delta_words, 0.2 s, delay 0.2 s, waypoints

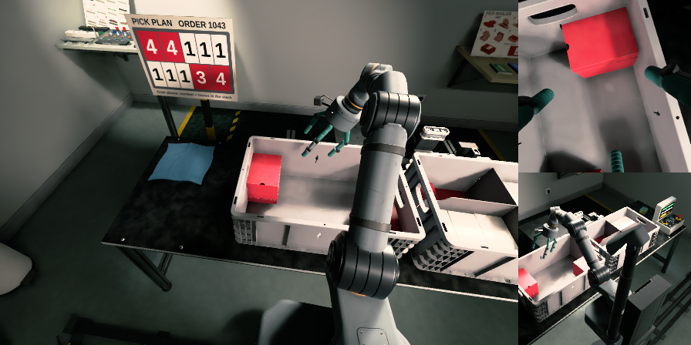R 196 581 633, -40 91 7, -30 -21 93, 128. Base. Head 10 49. Camera 871, 0 75 66, 100 0 0

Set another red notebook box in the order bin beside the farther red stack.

R right 2 tipaway 0 B503431500
